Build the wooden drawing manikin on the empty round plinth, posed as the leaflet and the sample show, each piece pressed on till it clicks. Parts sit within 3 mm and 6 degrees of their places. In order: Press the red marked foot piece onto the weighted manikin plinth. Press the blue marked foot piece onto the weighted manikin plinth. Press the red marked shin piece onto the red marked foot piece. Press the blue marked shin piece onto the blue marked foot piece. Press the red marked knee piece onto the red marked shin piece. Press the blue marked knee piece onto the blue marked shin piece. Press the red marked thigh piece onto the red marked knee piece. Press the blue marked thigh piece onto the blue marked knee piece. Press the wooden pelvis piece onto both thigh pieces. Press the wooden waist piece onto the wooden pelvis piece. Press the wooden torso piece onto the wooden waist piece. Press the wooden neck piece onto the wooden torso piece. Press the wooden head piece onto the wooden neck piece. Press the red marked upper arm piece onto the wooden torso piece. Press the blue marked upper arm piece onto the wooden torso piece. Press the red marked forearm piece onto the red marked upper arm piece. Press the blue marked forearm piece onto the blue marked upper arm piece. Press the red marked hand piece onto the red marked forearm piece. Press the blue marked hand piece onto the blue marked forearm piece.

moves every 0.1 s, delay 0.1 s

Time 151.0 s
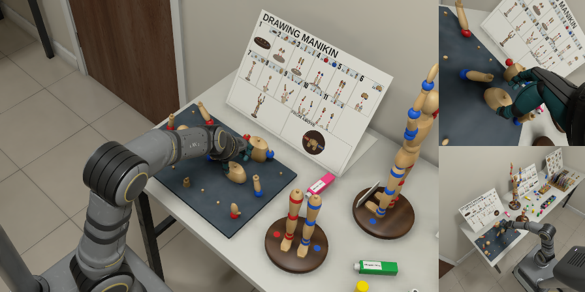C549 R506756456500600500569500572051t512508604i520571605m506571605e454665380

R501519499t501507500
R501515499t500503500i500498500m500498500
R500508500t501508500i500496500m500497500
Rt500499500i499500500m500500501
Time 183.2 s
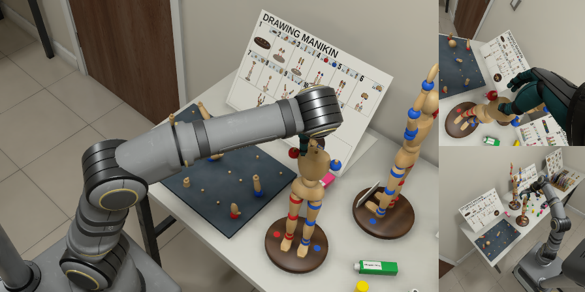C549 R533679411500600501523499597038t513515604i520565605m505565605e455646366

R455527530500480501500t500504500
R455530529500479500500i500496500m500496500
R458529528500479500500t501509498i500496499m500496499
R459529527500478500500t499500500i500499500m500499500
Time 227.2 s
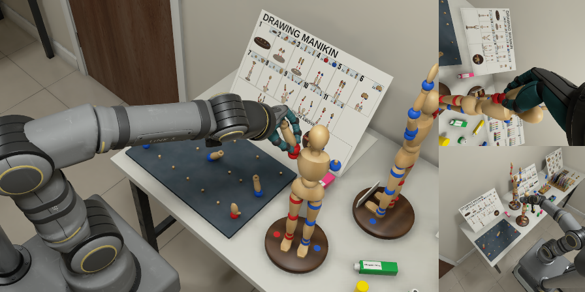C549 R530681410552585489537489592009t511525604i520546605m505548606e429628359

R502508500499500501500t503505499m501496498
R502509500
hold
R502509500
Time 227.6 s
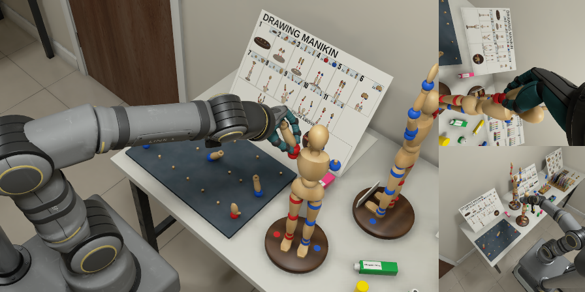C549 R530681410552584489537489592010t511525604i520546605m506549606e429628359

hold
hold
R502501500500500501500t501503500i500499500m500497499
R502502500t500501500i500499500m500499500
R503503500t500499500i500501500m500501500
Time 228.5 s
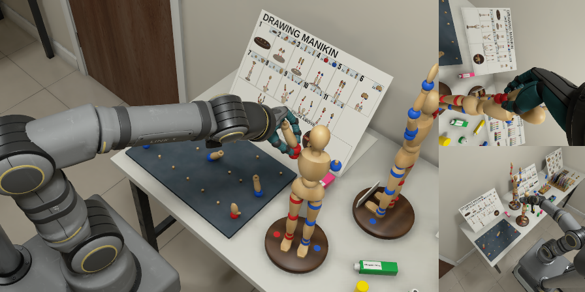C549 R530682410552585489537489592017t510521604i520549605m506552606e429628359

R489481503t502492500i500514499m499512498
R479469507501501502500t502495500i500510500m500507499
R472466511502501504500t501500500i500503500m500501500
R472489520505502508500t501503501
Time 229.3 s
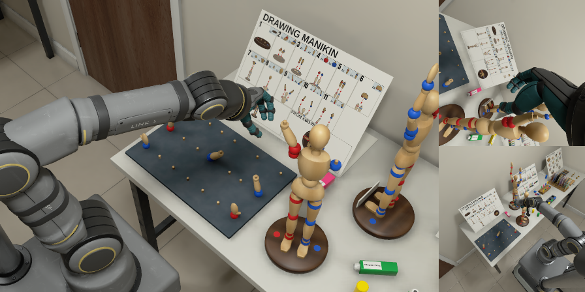C549 R515683423534594498545486588032t512517604i520562605m506562605e425629359

R492547525512504519500
R493546523512505519500
R493544523512505519500
R493544522512505518500
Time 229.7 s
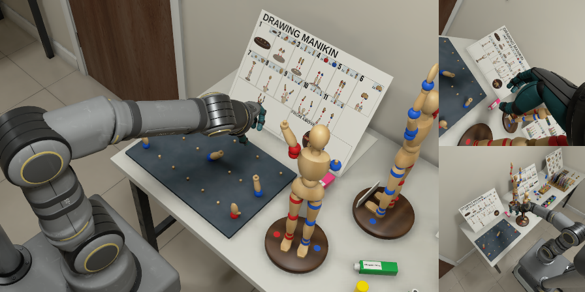C549 R511703433508599513554485583032t512517604i520562605m506562605e436627363

R493543522512504518500
R493543522512504518500
R493543522513505518500
R493544523513505518500
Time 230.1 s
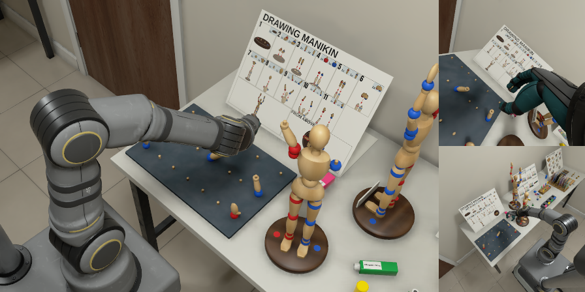C549 R508717441489596526561486578032t512517604i520562605m506562605e447628373

R493546523513505518500
R492548525513505518500
R491550526513505518500
R489551527512505517500
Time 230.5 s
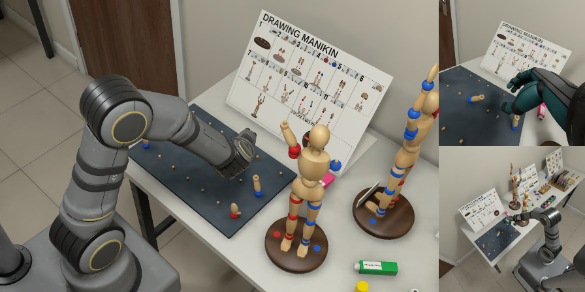C549 R504734450470586541568489572032t512517604i520562605m506562605e462635387

R487549527510504515500
R488540523508503511500e529532525
R489528517505502508500
R493515510
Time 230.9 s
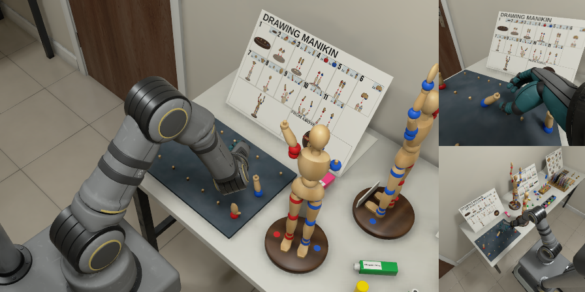C549 R499750460459575551573493568032t512517604i520562605m506562605e473647397

hold
R499501501501500500500
hold
hold
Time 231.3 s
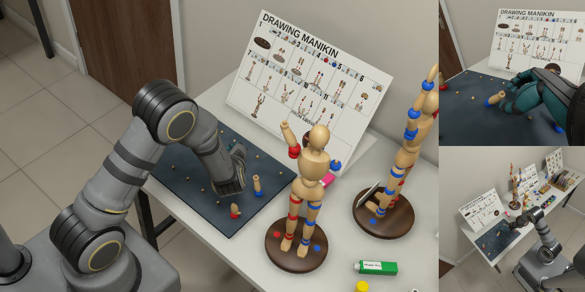C549 R499751460459575552573493568032t512517604i520562605m506562605e474648398

R498504504501501500500
R495509508
R491515513501501500500
R489519515501501500500
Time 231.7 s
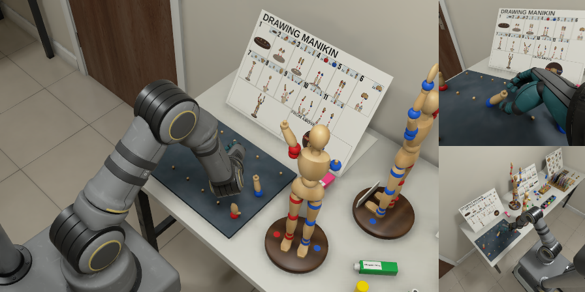C549 R497754463459574553573492567032t512517604i520562605m506562605e474651401

R487521516
R488521515t500502500i500498500m500497500
R491517512i500500501m500499500
R494512509t501506499i500498500m500497499
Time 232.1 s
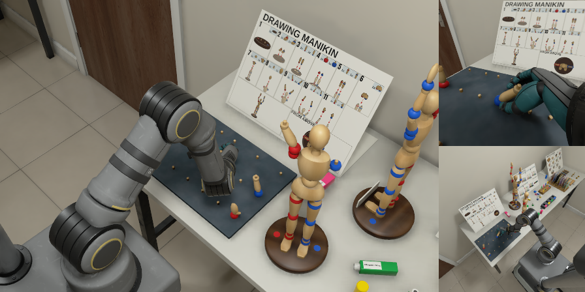C549 R493761468459574554574492567030t513518604i520561605m506560605e475657406

R497506505t500502500i500497500m500498500
Rt500502500i500498500
Rt500499501i500498500
Rt500502500m500499500
Rt500501500i500498500m500498500
Rt500504500i500495500m500495500
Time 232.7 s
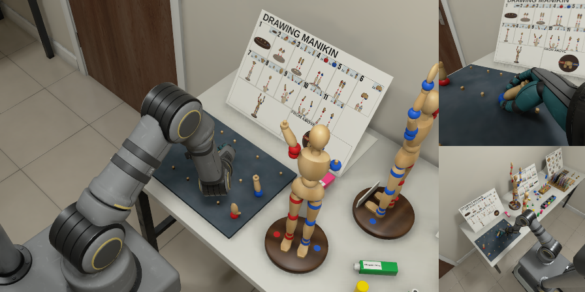C549 R492763470459574554574492567025t513521604i520559605m506558605e475658408

R500500500t500504500
Ri500495500m500495500
Rt500504500i500495500m500495500
Ri500495500m500495500
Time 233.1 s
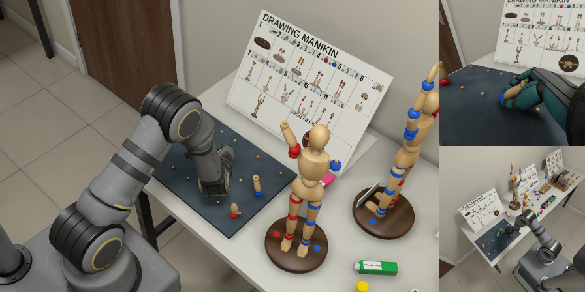C549 R492763470459574554574492567016t513525604i520553605m506553605e475658408

Rt500499500i500495500m500495500
Ri500498500m500495500
Rt500504499m500499499
Rt500509498i499498499m500499499
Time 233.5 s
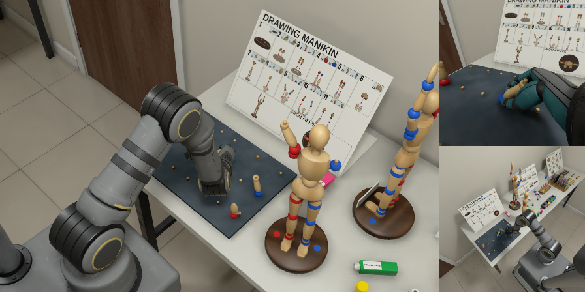C549 R492763470459574554574492567013t513524605i520549606m506548606e475658408

hold
R500498499i499497499m499497499
R501489500
R501476500
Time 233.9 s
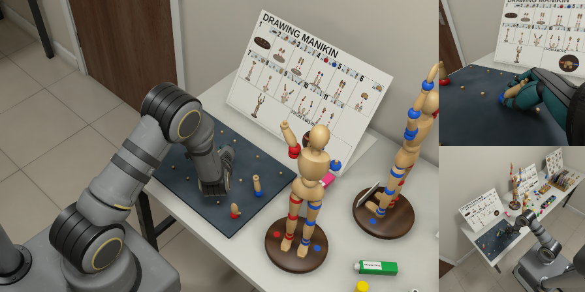C549 R492763470459574554574492567011t513526604i520550606m505550606e475657407

R501460500500499499500
R500448499499498499500
R500441499499498499500
R500438500499497499500
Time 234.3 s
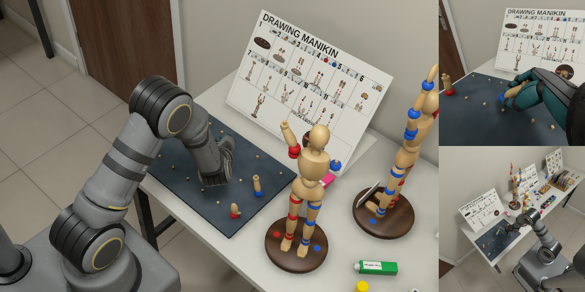C549 R492745470459575552573492568011t513527604i520549605m505550606e468645399

R501437500499497498500
R501436500499496498500
R502436499499496498500
R503436497499496499500
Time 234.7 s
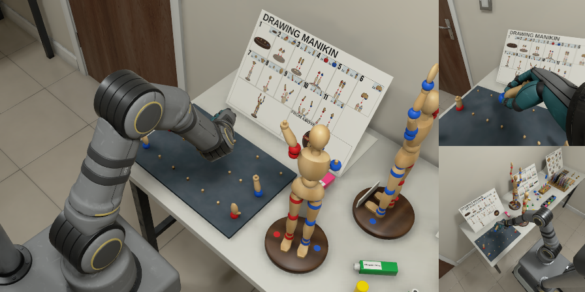C549 R492722470459577550570491571010t513527604i520549605m505550606e458634387

R507438493499496499500
R511440488498496498500
R518444481498496498500
R523448475498496498500
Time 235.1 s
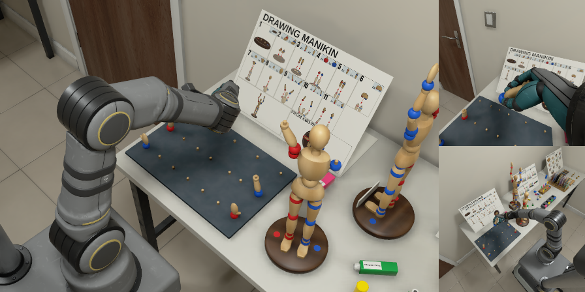C549 R494702467459578547566490574010t513527604i520549605m505550606e449629377

R529455468498495498500
R534461463498495498500
R537466460498495498500
R537469459498495499500t501506499m500496498
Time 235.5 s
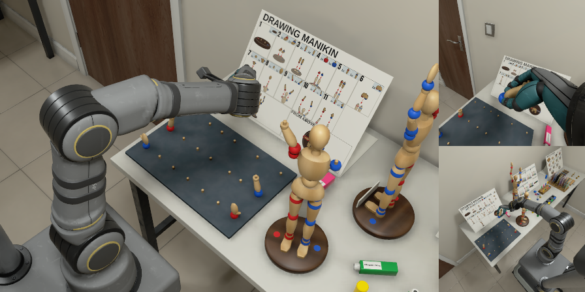C549 R505686455459580543562490578010t513527604i520549605m505550606e448628372

R537470459499495498500
R537471459499495498500
R538471459499496498500
R538471459498496498500
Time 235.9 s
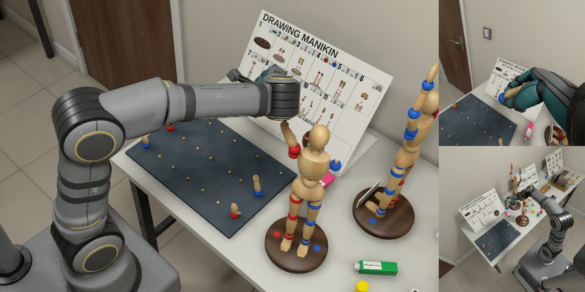C549 R518675439459582539557490582010t513527605i520549605m505549605e453629373

R538470459498496498500
R538470459498495498500
R538471459499496498500
R538472459499496498500
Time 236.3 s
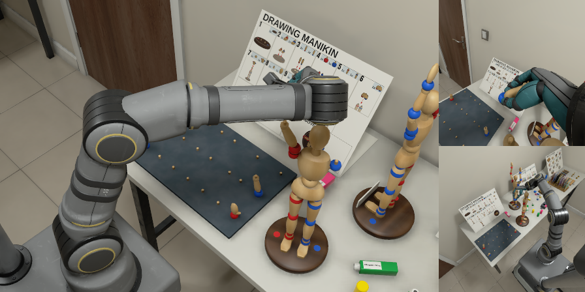C549 R534662422459584534551490585010t513527605i520549605m505549605e464633374

R539474458499496498500
R539481458499496499500
R536502461499497499500
R531524466500497499500
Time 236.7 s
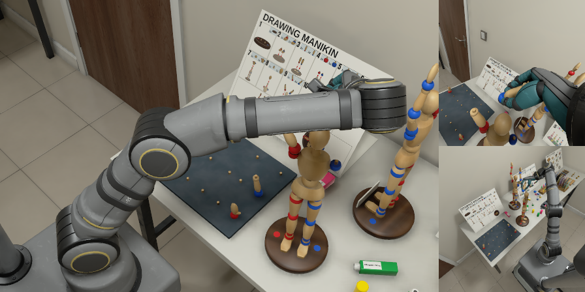C549 R546655408459586531548491588010t513527605i520549605m505549605e483645371

R520541478500497498500t499506498
R511549488500497498500
R503544497
R501534500
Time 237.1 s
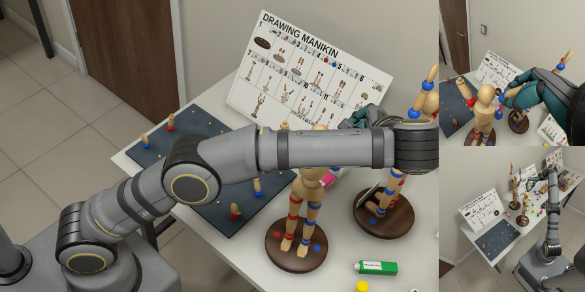C549 R553670400460587530544490589010t513527604i520549605m505549605e486648369

R500518500
R500507500
R500501500
hold
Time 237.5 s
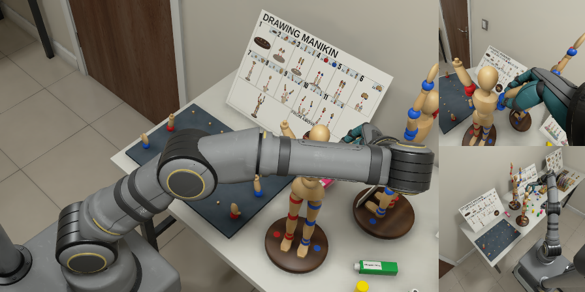C549 R553677400460587529544490589010t513527604i520549605m505549605e485647370

hold
R500500501
R500500502 B500498500
R499499504 B499496500
R498499505 B498495500
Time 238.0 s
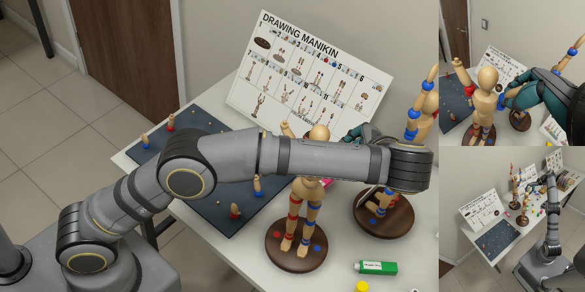C549 R553677400460587529544490589010t513527604i520549605m505549605e485647369

R496499507 B498493500
R494500509 B498491500
R495500511 B497490500
R494500511 B496489499
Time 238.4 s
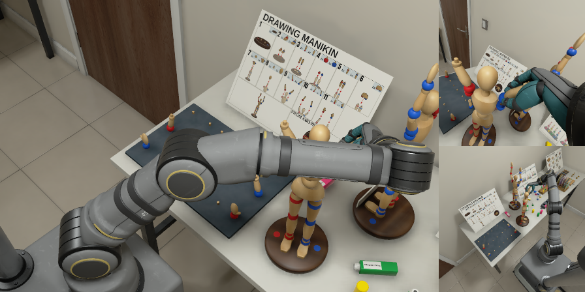C549 R553677400460587529544490589010t513527604i520549605m505549605e485645367

R493499513 B496487499
R492499514 B496486500
R493500515 B496485500
R491499516 B496485500
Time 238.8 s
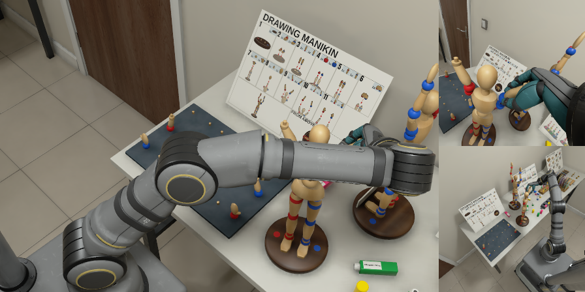C549 R553677400460587529544490589010t513527604i520549605m505549605e485643364

R491500517 B496484500
R491500517 B495484500
R491500517 B495484499
R491499516 B495484499
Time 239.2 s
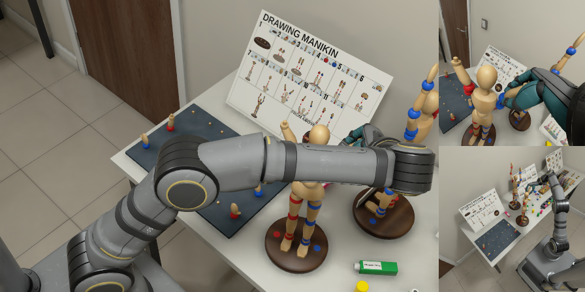C549 R553677399460587529544490589010t513527604i520549605m505549605e485640359

R491500516 B496485500
R492500515 B496485500
R492499515 B496486500
R493499514 B496487500
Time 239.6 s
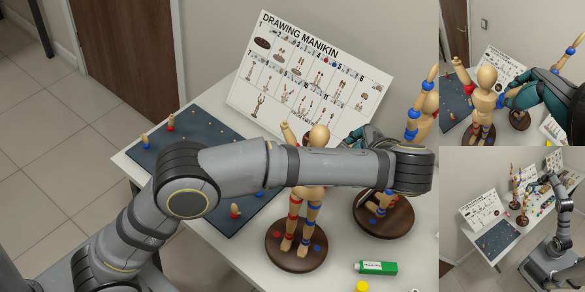C549 R553677399460587529544490589010t513527604i520549605m505549605e485639355

R493499513 B497488499
R494500512 B497489499
R495500510 B497491500
R496499508 B498493500
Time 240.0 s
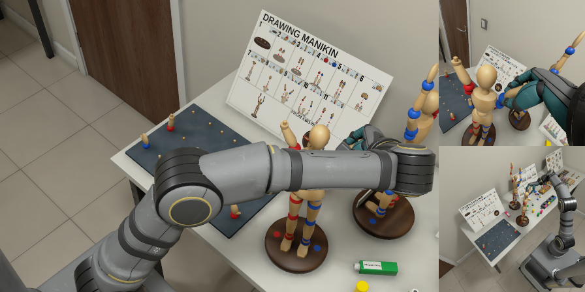C549 R553677399460587529544490589010t513527604i520549605m505549605e485637351

R496499507 B499494500
R498500505
B499498500
hold
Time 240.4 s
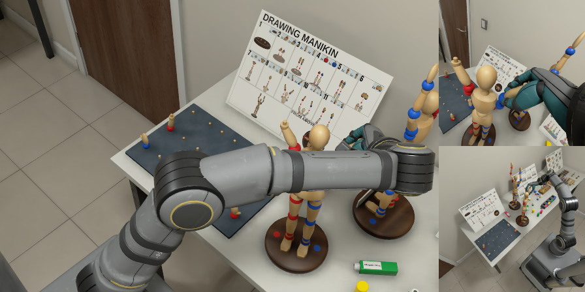C549 R553677400460587529544490589010t513527604i520549605m505549605e485637350

hold
hold
hold
R500500501500499499500m500495497
R499502503499498496500t500507498
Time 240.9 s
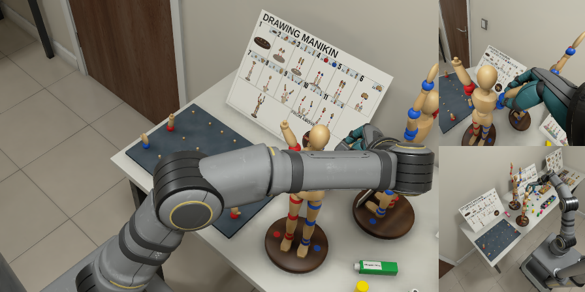C549 R553677400460587529544490589010t513527604i520549605m505549605e485637350

R498503504499497494500
R498504504499497495500
R499504502
R500505501
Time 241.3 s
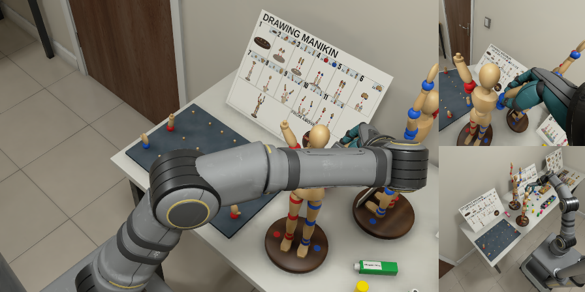C549 R552678401464589527540489591010t513527604i520549605m505550605e484637350

R500506500
R500506500
R500505500
R500504500
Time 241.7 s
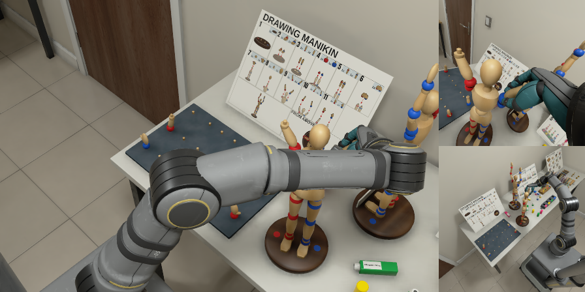C549 R552680401464589527540489591010t513527604i520549605m505550605e484637350

hold
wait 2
R500504501
R500506501
R500507500
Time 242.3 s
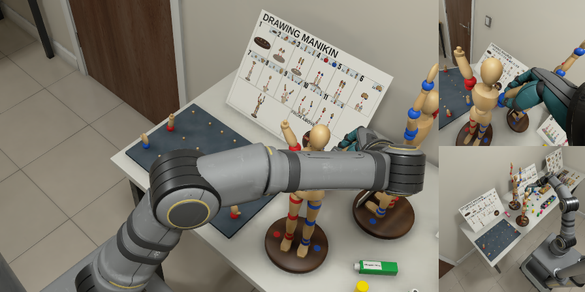C549 R552681401465589527540488591010t513527604i520549605m505550604e484637350

R500508500
R500508501
R500508501
Rt499506499m500495499
R500509501
hold
Rt500506498m500495499
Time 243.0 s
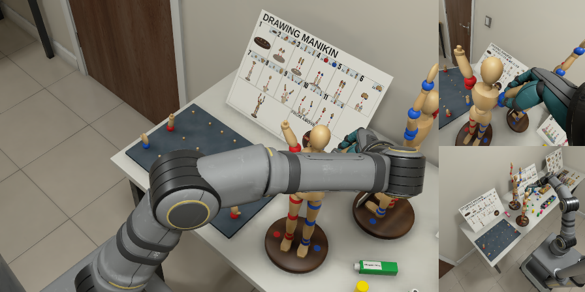C549 R553681400465589528541488591011t513527604i520550605m506551605e485637350

hold
Ri499496499
hold
hold
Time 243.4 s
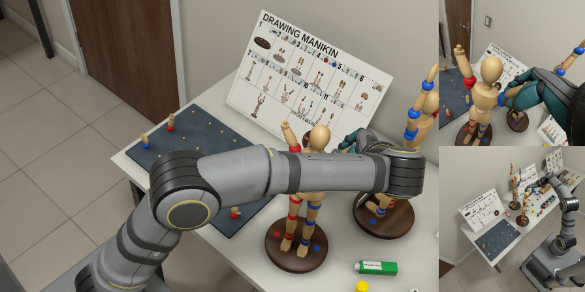C549 R553681401465590528541488591011t514527604i520550606m506551605e485637350

R500508502499500500500
hold
R499509502
hold
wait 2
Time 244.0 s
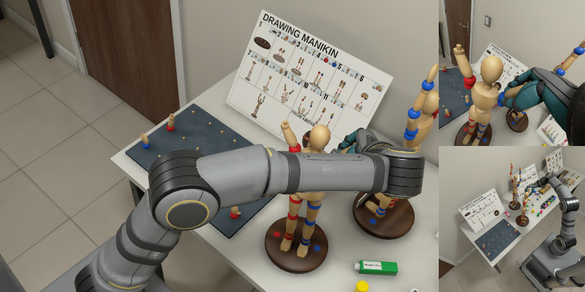C549 R553681401465590528541488591011t514527604i520550606m506551605e484636350

hold
hold
R500509501
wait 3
R500501502t500503499i500498499m500498499
R500502502t499500500i500499500m500499500
R500503502t500499500i500501500m500501500
